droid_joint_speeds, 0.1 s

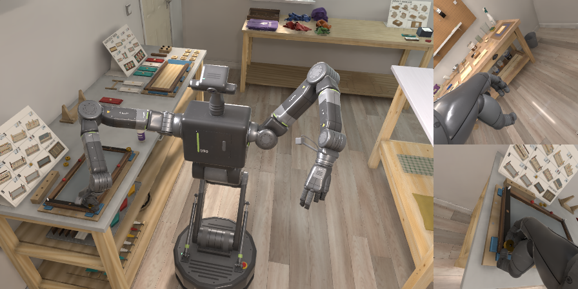R joints -45 115 26 111 78 -91 149, 357 -479 40, 3 3 -100, -33 -94 -4, 9, tips 18 30 105, 18 64 108, 7 45 63, -10 38 58, -21 40 52. L joints 22 147 -27 120 -19 37 146, 332 393 272, 0 0 -100, -95 30 0, 46, tips 15 -16 124, 24 -77 125, 6 -77 125, -10 -40 66, -22 -39 60. Torso joints 295. Base. Camera 1157 217 1119, -77 -15 -62, -19 98 1

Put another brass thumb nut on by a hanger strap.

[0.00, 0.00, 0.00, 0.00, 0.00, 0.00, 0.00, 0.80, -0.009, -0.051, 0.011, -0.010, 0.070, -0.008, 0.000, -0.005, 0.055, 0.001, 0.015, 0.035, -0.002, -0.005, 0.041, 0.00, 0.00, 0.00, 0.00, 0.00, 0.00, 0.00, 0.52, 0.000, 0.000, 0.000, 0.000, 0.000, 0.000, 0.000, 0.000, 0.000, 0.000, 0.000, 0.000, 0.000, 0.000, 0.000, 0.000, 0.000, 0.000, 0.00]
